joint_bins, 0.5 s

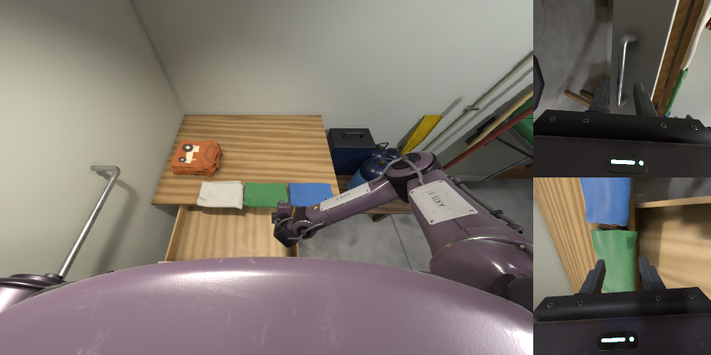R joints 66 22 -132 101 -8 -71 46, 413 -64 514, 70 -1 -72, -72 0 -70, 50. L joints -17 16 -98 46 84 -12 -29, 128 151 383, 86 0 -51, 51 0 86, 34. Torso joints 938. Base. Head 0 58. Camera 121 0 1235, 53 0 -85, 0 -100 0

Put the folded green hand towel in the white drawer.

128 128 128 128 128 128 128 116 112 169 161 249 116 132 44 97 128 128 128 128 128 128
